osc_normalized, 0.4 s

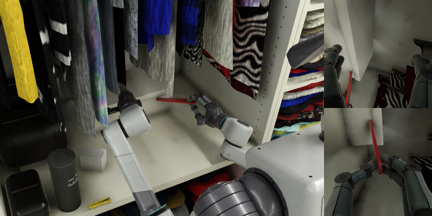R 736 -65 103, 98 18 -6, 7 -3 100, 0, tips 0 -8 143, 12 9 145, -12 10 145. L 780 202 194, 96 -21 -21, 23 6 97, 126, tips 0 75 145, 12 -74 147, -12 -74 146. Camera -199 585 910, 70 -39 -60, -46 -89 4

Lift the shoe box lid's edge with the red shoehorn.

[0.005, -0.001, 0.087, 0.005, -0.035, 0.000, 1.00, 0.000, 0.000, 0.000, 0.000, 0.000, 0.000, 0.000, 0.000, 0.000, 0.000, 0.000, 0.000, 0.000, 0.000, 0.000, -0.99, 0.000, 0.000, 0.000, 0.000, 0.000, 0.000, 0.000, 0.000, 0.000]
